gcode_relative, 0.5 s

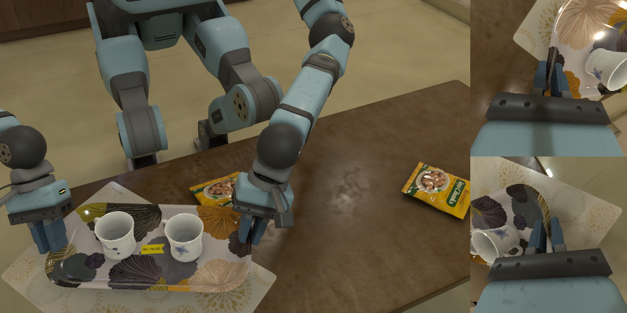R 612 -421 80, 56 0 -83, -41 -87 -28, 12. L 729 -95 78, 19 -38 -90, -42 -86 28, 13. Camera 1160 -309 699, -68 29 -67, 40 92 0

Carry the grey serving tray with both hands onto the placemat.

T1 G91 G1 X-11.5 Y-31.1 Z-43.6 A0.0 B-0.1 C-4.6 S0.3
T2 G91 G1 X15.6 Y-42.4 Z-43.2 A-0.1 B0.1 C-5.0 S0.1
